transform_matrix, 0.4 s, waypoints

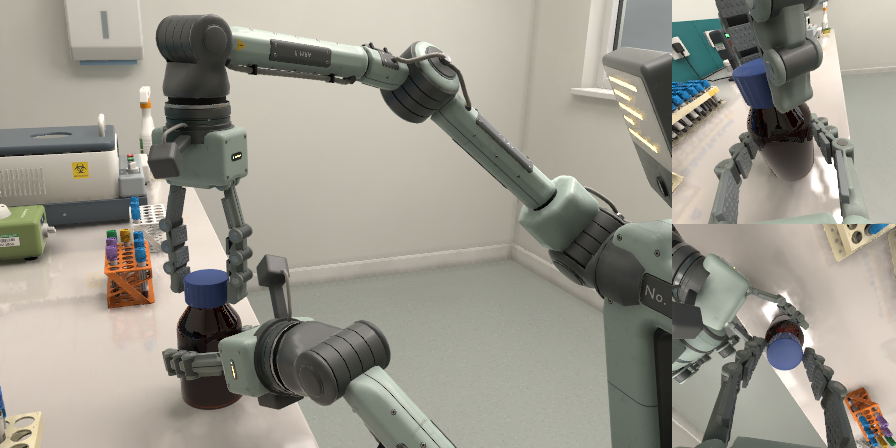R 635 -150 140, 0 0 -100, 74 -67 0, 59. L 640 -157 54, 35 -87 -34, -93 -37 0, 68. Camera 703 481 394, -30 -91 -30, -95 32 0
right matrix: 0.668 0.745 0.002 0.635 0.745 -0.668 0.001 -0.150 0.002 0.001 -1.000 0.140; gripper: 0.059
left matrix: 0.128 -0.928 0.349 0.640 -0.319 -0.372 -0.872 -0.157 0.939 0.001 -0.344 0.054; gripper: 0.068

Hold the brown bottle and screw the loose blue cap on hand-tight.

right matrix: 0.339 0.941 0.001 0.635 0.941 -0.339 0.001 -0.150 0.001 0.001 -1.000 0.140
left matrix: 0.127 -0.928 0.350 0.640 -0.320 -0.372 -0.871 -0.157 0.939 -0.001 -0.344 0.054; gripper: 0.055
